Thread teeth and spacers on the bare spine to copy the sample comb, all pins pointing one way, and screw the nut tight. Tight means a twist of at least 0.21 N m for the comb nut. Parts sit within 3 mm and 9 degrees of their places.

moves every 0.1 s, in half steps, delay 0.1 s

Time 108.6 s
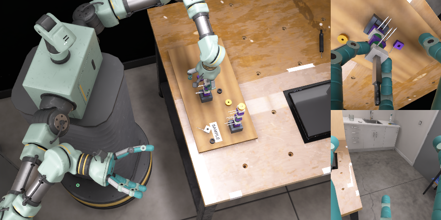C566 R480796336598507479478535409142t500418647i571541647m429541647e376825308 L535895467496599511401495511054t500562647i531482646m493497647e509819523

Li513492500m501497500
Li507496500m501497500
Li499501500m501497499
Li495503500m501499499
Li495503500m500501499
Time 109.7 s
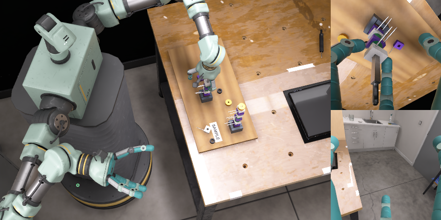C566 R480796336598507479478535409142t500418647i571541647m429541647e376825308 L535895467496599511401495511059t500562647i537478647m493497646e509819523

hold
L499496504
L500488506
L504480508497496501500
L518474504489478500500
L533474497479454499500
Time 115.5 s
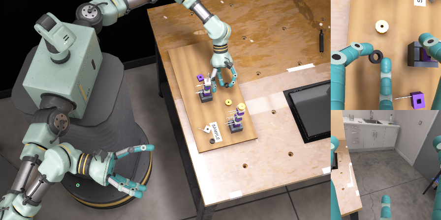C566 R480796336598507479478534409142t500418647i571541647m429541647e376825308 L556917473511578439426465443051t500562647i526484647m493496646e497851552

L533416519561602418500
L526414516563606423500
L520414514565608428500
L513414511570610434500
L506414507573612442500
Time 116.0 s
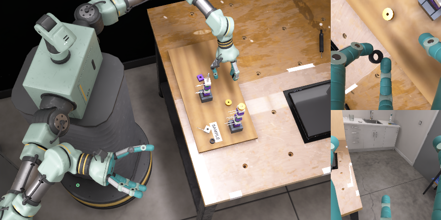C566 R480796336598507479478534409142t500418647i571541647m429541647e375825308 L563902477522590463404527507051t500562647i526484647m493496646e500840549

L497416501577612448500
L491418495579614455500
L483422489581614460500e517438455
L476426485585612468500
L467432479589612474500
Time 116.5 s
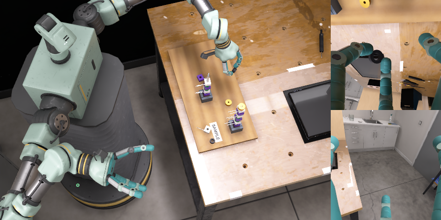C566 R480796336598507479478534409142t500418647i571541647m429541647e375825308 L562886477536593490452528583051t500562647i526484647m493496646e503829543

L460438474592610481500
L453446467596608489500
L446454463598606494500
L437464457601604499500
L432474453602600506500
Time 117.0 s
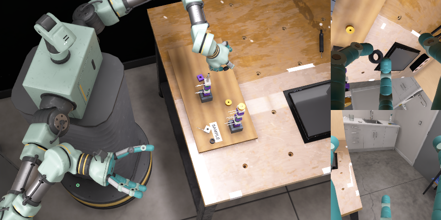C566 R480796336598507479478534409142t500418647i571541647m429541647e376825308 L555876472548586516523469592051t500562647i526484647m493496646e506816531

L430482452605594512500
L430490454601586516500
L438496462590572517500
L447500470573556517500
L466500483549536512500
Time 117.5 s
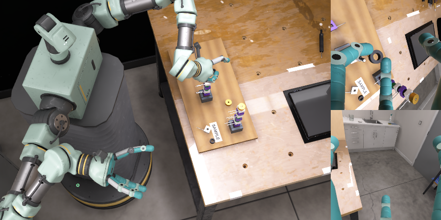C566 R480796336598507479478535409142t500418647i571541647m429541647e376825308 L542873463558572538567431528051t500562647i526484647m493496646e508806509

L479498492
hold
hold
hold
hold
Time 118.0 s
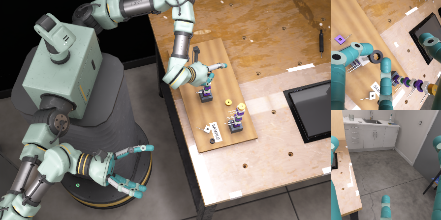C566 R480796336598507479478534409142t500418647i571541647m429541647e375824308 L539873461560568542572431508051t500562647i526484647m493496646e508804501

L499504502
L499510504501498503500
L499518504
L499522504
L499526504
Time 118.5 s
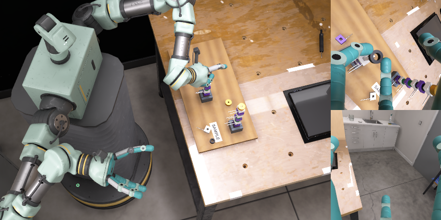C566 R480796336598507479478535409142t500418647i571541647m429541647e376825308 L539875461559568543573432508051t500562647i526484647m493496646e508805500

L499526504
L497526503
L497528503
L497540503
L497552503e515550495
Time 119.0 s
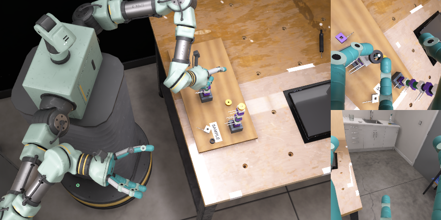C566 R480796336598507479478534409142t500418647i571541647m429541647e375825308 L539880461558568543573432508051t500562647i526484647m493496646e509808499

L497554503
L499548504
L499536502
L499524502
hold
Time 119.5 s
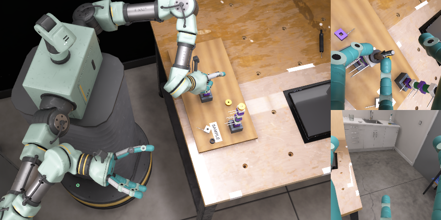C566 R480796336598507479478534409142t500418647i571541647m429541647e376825308 L539890461558569543573432508051t500562647i526484647m493496646e511816498

hold
hold
L499500504
hold
hold
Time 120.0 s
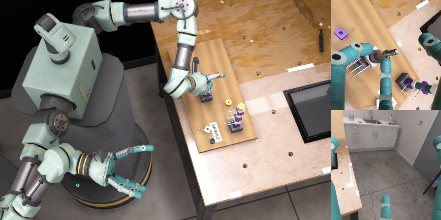C566 R480796336598507479478535409142t500418647i571541647m429541647e376825308 L539891461559568543573432508051t500562647i526484647m493496646e512818498

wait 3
L499498504
hold
hold
Li511494499
Lm501500500
Li511494500
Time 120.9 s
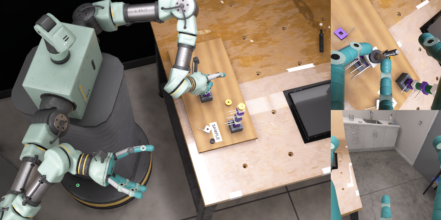C566 R480796336598507479478535409142t500418647i571541647m429541647e376825308 L539891461559569543573432508054t500562647i530482647m493496646e512818498

Li506497500
hold
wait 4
L498490499
L497482497
L483476494495504507500
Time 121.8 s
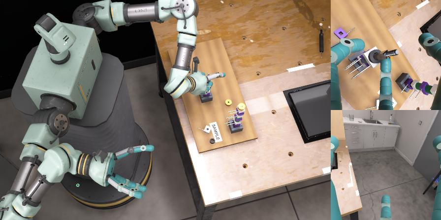C566 R480796336598507479478534409142t500418647i571541647m429541647e376825308 L539891461558569543573432508060t500562647i538478647m494496646e512818498

L469476497491506514500
L455478517483508523500
L451484539478510530500
L458500567474510535500
L471522588473510537500
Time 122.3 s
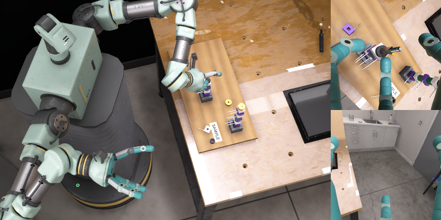C566 R480796336598507479478535409142t500418647i571541647m429541647e376825308 L534887462553577536580440510060t500562647i538478647m494496646e511815505

L487552591475512538500
L501574584477514538500e473612650
L510596570479516539500
L519608558481514540500
L524614545481514538500
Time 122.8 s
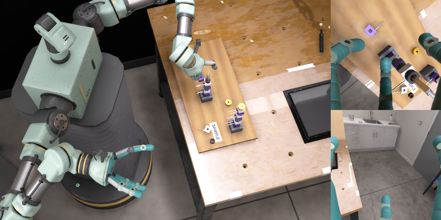C566 R480796336598507479478534409142t500418647i571541647m429541647e376825308 L530898477533593518593465511060t500562647i538478647m494496646e507830535

L527612536482514536500
L524600526482512530500
L520580520485510522500
L512552513491506514500
hold
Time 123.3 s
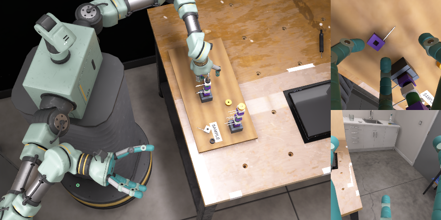C566 R480796336598507479478534409142t500418647i571541647m429541647e376825308 L535919483511599505599489505060t500562647i538478647m494496646e502848544

hold
hold
hold
hold
L497508501
L496518500
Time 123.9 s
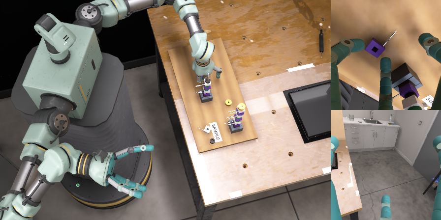C566 R480796336598507479478534409142t500418647i571541647m429541647e376825308 L535923484508600503600492504060t500562647i538478647m494496646e502851545

L496524500
L497524501
L497520501
L497514501
hold
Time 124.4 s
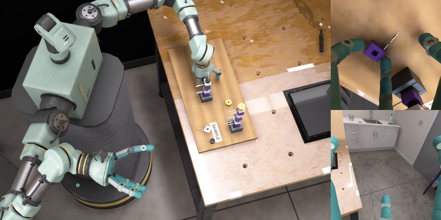C566 R480796336598507479478534409142t500418647i571541647m429541647e376825308 L535927484508600503600492504060t500562647i538478647m494496646e502853544

hold
hold
hold
Li491505500
L499498502
hold
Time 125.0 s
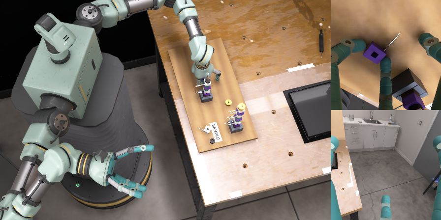C566 R480796336598507479478534409142t500418647i571541647m429541647e376825308 L535928483508600503600492504057t500562647i535480647m494496646e502854544

Li495503499m499500500
Li494503499
Li492504498
Li491505498m502499500
Li491505498m504498500
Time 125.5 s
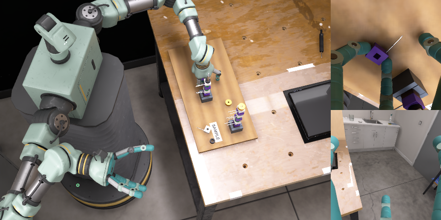C566 R480796336598507479478534409142t500418647i571541647m429541647e376825308 L535928484508600503600492504054t500562647i529483647m491497647e502854544

Li492504498m506497500
Li493503498m509496499
hold
hold
L497492501i500499500m502500498
L497484501500498500500i500498500m502499497
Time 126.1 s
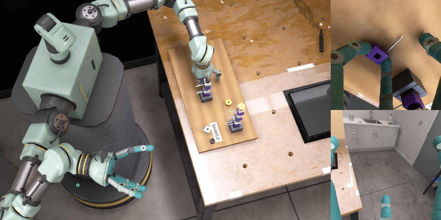C566 R480796336598507479478535409142t500418647i571541647m429541647e376825308 L535928483508600503600492504054t500562647i529484647m492496648e502854544

L497470501497480501500m500497498
L497454501496454500500m502497497
L494432500493422502500i496501499m503498497
L492414499490396503500i495503499m505500498
L491400496490376503500
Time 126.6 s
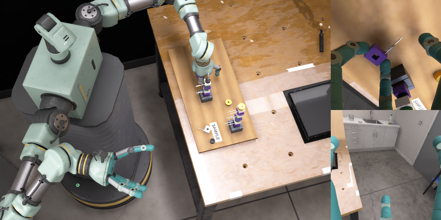C566 R480796336598507479478534409142t500418647i571541647m429541647e376825308 L535921483507600503595493529056t500562647i531481647m492494645e502850545

L491392496492362505500
L489388494493356506500
L489388494495354507500
L491390490498354506500
L492392488500352506500
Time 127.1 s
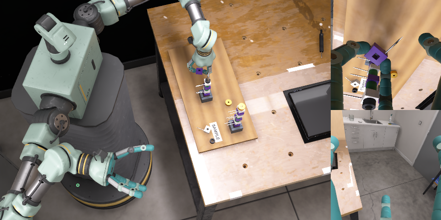C566 R480796336598507479478534409142t500418647i571541647m429541647e376825308 L533900482502600501534498594055t500562647i531482647m492495646e503834545

L493394485502352507500
L495396479504352506500
L498404471506352507500
L501414462509354505500
L508432452511358506500
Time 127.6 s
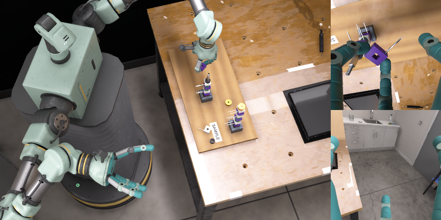C566 R480796336598507479478534409142t500418647i571541647m429541647e376825308 L532880478496600502440496580055t500562647i531482647m492495646e502813539

L512450445511366504500
L516470446511384504500e509458418
L514484452510406502500e513484432
L509494469506438502500e512500457
Le508506478
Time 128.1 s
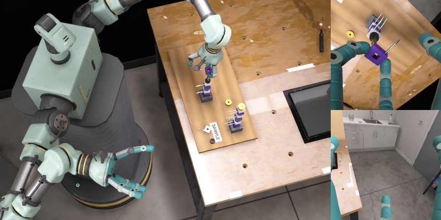C566 R480796336598507479478535409142t500418647i571541647m429541647e375825308 L535873468490599504401490511055t500562647i531482647m492495646e503800525

hold
hold
hold
hold
L494502504491498496500
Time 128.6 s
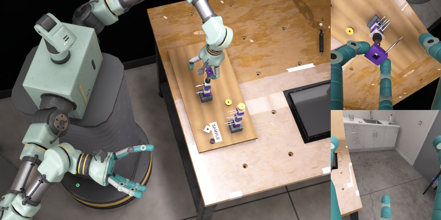C566 R480796336598507479478534409142t500418647i571541647m429541647e375825308 L535873466489599504401489502055t500562647i531482647m492495646e503801522

L493504508483496494500
L492506510483496494500
L493508508
L496512505
L497518501
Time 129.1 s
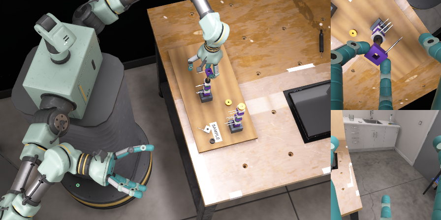C566 R480795336598507479478534409142t500418647i571541647m429541647e375825308 L534874467492600496400492501055t500562647i531482647m492495646e502802528

L498524499
L498526499
L497526503
L499528504
L499536504
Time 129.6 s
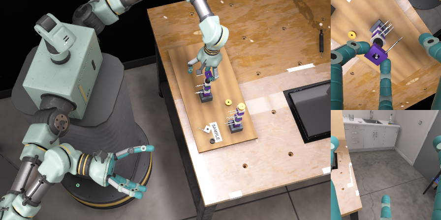C566 R480796336598507479478535409142t500418647i571541647m429541647e375825308 L534879466492600496400492501055t500562647i531482647m492495646e503805529

L499544504
L497542503
L497534501
L499522502
L497516501
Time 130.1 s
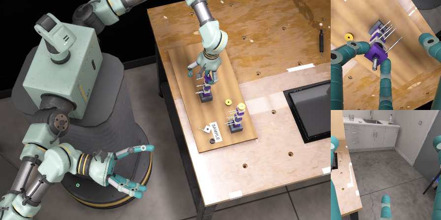C566 R480796336598507479478534409142t500418647i571541647m429541647e375825308 L534887467492600496400492501055t500562647i531482647m492495646e505810529

L497510503
hold
L499500504
hold
hold
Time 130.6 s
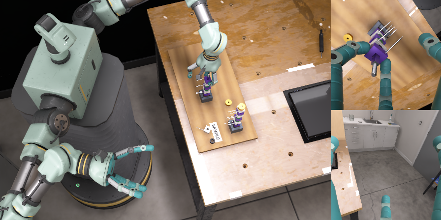C566 R480796336598507479478534409142t500418647i571541647m429541647e375825308 L534889467492600496400492501055t500562647i531482647m492495646e505811529

Li511494500m501502502
Li513492500m503504501
Li513492499m505505500
Li505497500m502502500
Li498501500m500499500
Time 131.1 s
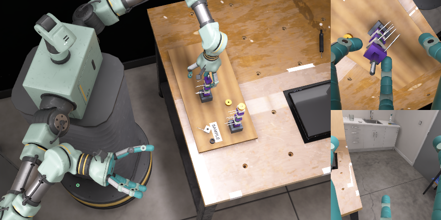C566 R480796336598507479478535409142t500418647i571541647m429541647e375825308 L534889467492600496400492501062t500562647i542475647m495498647e505811529

Li495503500m498496499
Li495503500m494493500
Lm497496499
Lm499500500
Lm502502500
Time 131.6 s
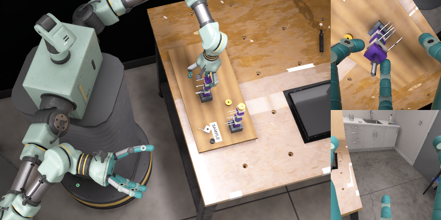C566 R480796336598507479478535409142t500418647i571541647m429541647e375825308 L534889467492600496400492501062t500562647i538478647m491493647e505811529

hold
hold
Lm501501500
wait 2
L498490506
L501482509498504499500
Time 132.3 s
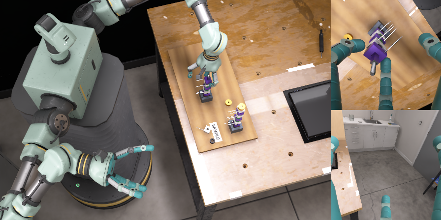C566 R480796336598507479478534409142t500418647i571541647m429541647e375825308 L534889467492600496400492501060t500562647i538478647m493496647e505811529

L507478509496524494500
L514480508493550489500
L525484503491584479500
L531488497490610475500
L535492486492626469500
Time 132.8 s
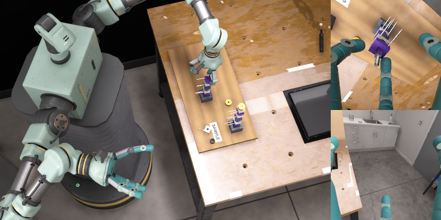C566 R480796336598507479478534409142t500418647i571541647m429541647e375825308 L537885467497600494404499529060t500562647i538478647m493496647e505812531

L534498477494632466500
L529504464500634461500
L522512453503636458500
L512518440506636455500
L503524430511634455500
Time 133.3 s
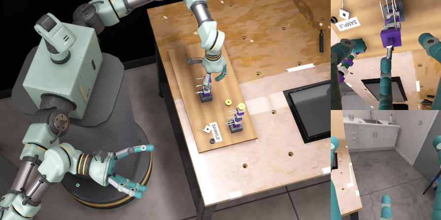C566 R480796336598507479478534409142t500418647i571541647m429541647e375825308 L544886461513598487464516592060t500562647i538478647m493496647e507822533

L489530421515632450500
L479536415518630447500
L466542408523628445500
L459546405526626442500
L455552404530624438500
